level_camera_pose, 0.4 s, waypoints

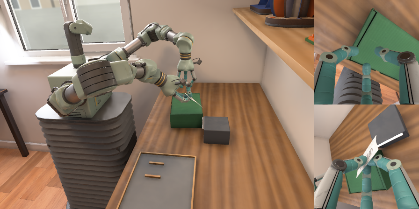R 109 421 876, 73 65 24, -61 76 -20, 0, tips 0 -7 145, 5 4 143, -5 3 143. L 127 474 1148, -1 100 0, 81 1 -59, 36, tips 0 26 147, 23 -13 147, -22 -13 147. Base. Camera 622, -3 46 89, 100 7 0
R527605469573565524439576480000t500500500i500500500m500500500 L532618537499600500581501441036t500500500i500500500m500500500 B500500500

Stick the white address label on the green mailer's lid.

R521604483561564546449576461027t500525482i475485477m526484477
